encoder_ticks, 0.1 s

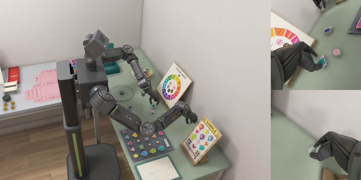R joints 53 33 -46 73 38 -66 28, 669 -247 64, -1 0 -100, 100 0 -1, 9, tips 13 23 104, 13 52 105, 5 38 53, -8 36 47, -19 35 43. L joints 84 28 -109 108 39 -58 79, 502 16 38, 0 0 -100, -93 36 0, 16, tips 13 -20 104, 13 -60 105, 5 -37 62, -8 -34 55, -18 -33 50. Torso joints 723. Base. Camera -49 -1219 1265, 24 74 -64, 96 -27 5
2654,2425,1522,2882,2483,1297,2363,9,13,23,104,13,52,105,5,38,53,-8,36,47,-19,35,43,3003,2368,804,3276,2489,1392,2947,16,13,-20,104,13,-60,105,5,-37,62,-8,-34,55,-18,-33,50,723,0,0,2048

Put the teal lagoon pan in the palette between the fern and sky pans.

2654,2425,1522,2882,2483,1297,2363,0,14,34,101,15,41,102,5,38,53,-8,36,47,-18,34,43,3002,2368,804,3274,2489,1393,2946,17,13,-17,105,13,-62,105,5,-37,61,-8,-34,55,-17,-33,50,723,0,0,2048
